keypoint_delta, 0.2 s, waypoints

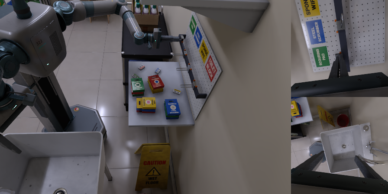R -349 568 287, 0 100 0, -29 0 -96, 128. L 262 693 1069, 100 0 6, 0 100 0, 3. Base. Camera 974, 5 78 62, 100 -7 0

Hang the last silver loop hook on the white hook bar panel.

R500500500499500500499500500 L504504500500496500500505500 B500500500
